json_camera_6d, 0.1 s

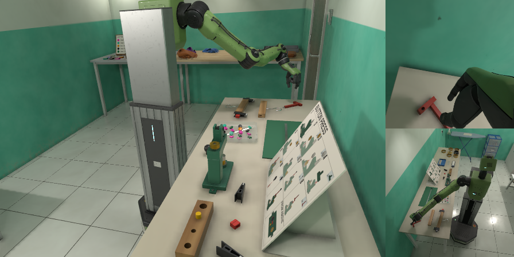R 588 -250 1596, 5 91 41, 65 28 -70, 16, tips 15 25 125, 15 68 126, 6 43 74, -10 41 66. Base. Camera 574, -6 -91 -41
{"arm": {"position": [0.588, -0.250, 1.596], "rotation": [0.755, -0.308, 0.578, 0.653, 0.280, -0.703], "gripper": 0.016, "thumb": [0.015, 0.025, 0.125], "index": [0.015, 0.068, 0.126], "middle": [0.006, 0.043, 0.074], "ring": [-0.010, 0.041, 0.066]}, "base": [0.000, 0.000, 0.000]}

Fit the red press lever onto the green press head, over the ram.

{"arm": {"position": [0.573, -0.203, 1.589], "rotation": [0.853, -0.260, 0.454, 0.519, 0.316, -0.794], "gripper": 0.016, "thumb": [0.015, 0.025, 0.125], "index": [0.016, 0.068, 0.126], "middle": [0.006, 0.043, 0.075], "ring": [-0.010, 0.041, 0.066]}, "base": [0.000, 0.000, 0.000]}
